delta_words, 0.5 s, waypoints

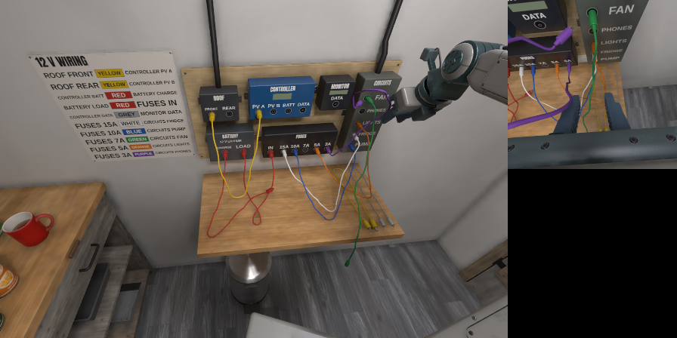R 384 330 559, -5 83 56, 99 0 10, 34. Base. Head 15 43. Camera 1577, 0 68 73, 100 0 0

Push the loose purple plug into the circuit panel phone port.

R left 4 down 56 near 136 tipnear 2 B499500499
